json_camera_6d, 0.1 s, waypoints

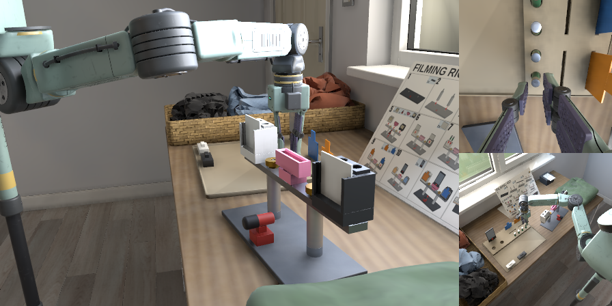R 138 -12 1007, 4 96 29, 99 -8 14, 21. Base. Camera 376, -5 -96 -29
{"arm": {"position": [0.138, -0.012, 1.007], "rotation": [-0.159, -0.280, 0.947, 0.987, -0.083, 0.141], "gripper": 0.021}, "base": [0.000, 0.000, 0.000]}

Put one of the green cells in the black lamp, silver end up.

{"arm": {"position": [0.139, -0.011, 1.007], "rotation": [-0.157, -0.282, 0.946, 0.986, -0.090, 0.137], "gripper": 0.021}, "base": [0.000, 0.000, 0.000]}
